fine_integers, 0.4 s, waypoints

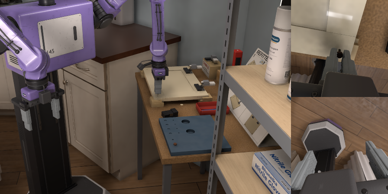R 340 -250 981, 0 0 -100, -1 -100 0, 94. L 290 397 850, 0 0 -100, 77 -64 0, 11. Base. Camera 1246 -756 1548, -60 67 -44, 74 67 1
34045,-25038,98059,-31402,105,40,9400,29020,39675,85050,-28433,-13342,63,1113,0,0,0

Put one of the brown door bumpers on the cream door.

34051,-25020,98060,-31402,105,41,9400,29027,39658,83597,-28447,-13330,52,763,-17,0,-2
